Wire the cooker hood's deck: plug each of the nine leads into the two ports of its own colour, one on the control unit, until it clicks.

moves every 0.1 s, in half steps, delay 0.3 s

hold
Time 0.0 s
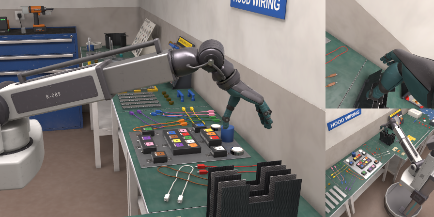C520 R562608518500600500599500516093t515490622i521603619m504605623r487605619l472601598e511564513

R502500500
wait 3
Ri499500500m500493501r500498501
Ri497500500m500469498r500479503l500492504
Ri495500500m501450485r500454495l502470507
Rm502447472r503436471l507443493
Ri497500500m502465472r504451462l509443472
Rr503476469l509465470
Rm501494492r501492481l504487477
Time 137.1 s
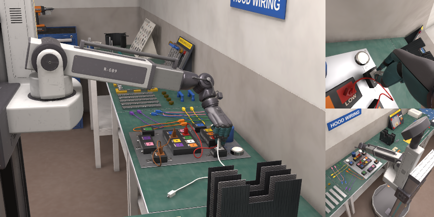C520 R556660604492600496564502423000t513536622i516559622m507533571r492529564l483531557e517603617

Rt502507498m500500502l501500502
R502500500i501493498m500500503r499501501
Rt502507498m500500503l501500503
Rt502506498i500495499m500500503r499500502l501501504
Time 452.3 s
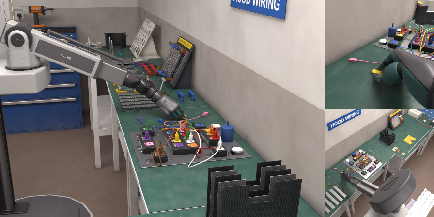C520 R523671705554577535554500416000t517537622i516560622m507534582r492530575l483531566e456624705

Rt500517493i503484495m500499496r500499496l501500496
Rt500518493i503483495m500499496r500499496
Rm500499496r500499496l500500498
Rm500499496r500499496l500500498
hold
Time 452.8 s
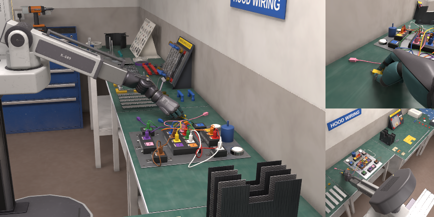C520 R523671705554577535554500416000t517538622i516560622m507533577r492529570l484530560e456624705

Rt500519492m500500497r500500497
R502498500t501522490i503480493
R502486498t502527487i504474490m500501498
R502470496t502525488i503477491r500501498
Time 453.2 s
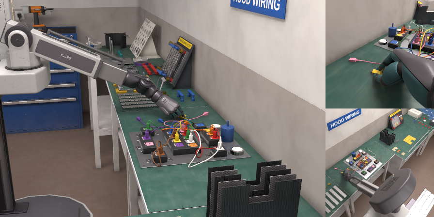C520 R523671705554577535554500416000t517537622i517560622m507532572r492528566l484530557e456624705

R506452490496498504500t502517493i501484495
R509438482490494512500t501514495i502488497r499501498
R517432469483490523500
R520434459477486531500i502487496
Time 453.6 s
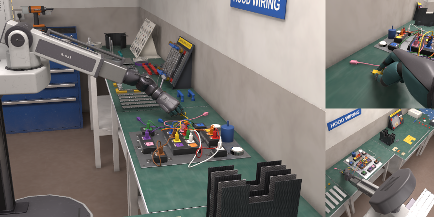C520 R523665704553578534555500416000t515538622i516560622m507533570r492529565l483531557e456619704

R524444455473484535500r500500498
R524452451471484537500
R526460449471484535500t502516494i502485496
R528466447469486533500t502514494i502486496
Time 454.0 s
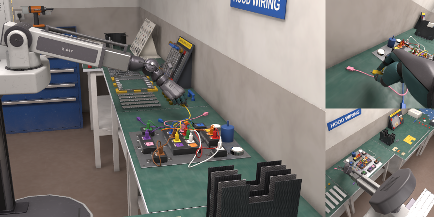C520 R525653697536589527561499421000t515538622i517560622m507533570r492529565l483531556e462606701

R528474447469486533500t502515494i502484495
R528480447467484533500t502518492i502483494
R528484445467484531500t503521491i503480494
R530488447465486529500t503524489i504478492
